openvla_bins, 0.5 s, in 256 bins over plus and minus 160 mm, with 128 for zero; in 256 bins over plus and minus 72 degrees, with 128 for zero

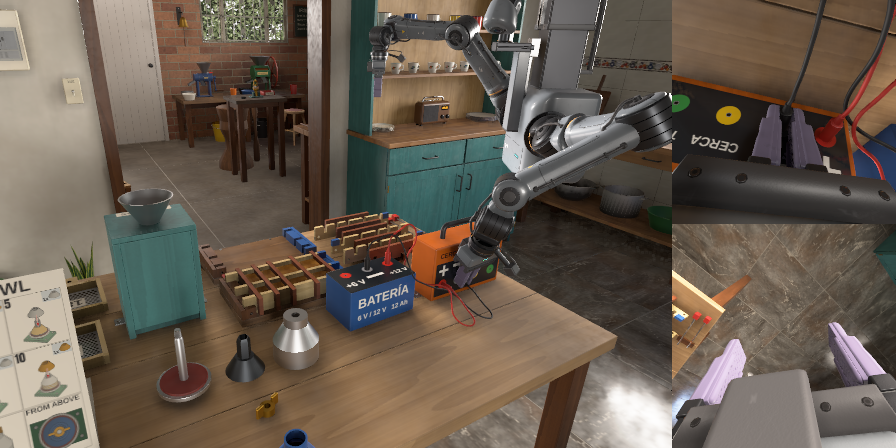R 166 -524 1844, -2 92 39, 11 -38 92, 94. L 327 142 1188, -15 70 70, -86 26 -44, 13. Base. Camera 638, 1 -92 -38

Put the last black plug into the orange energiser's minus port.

128 128 128 128 128 128 255 128 127 127 128 128 128 86 128 128 128
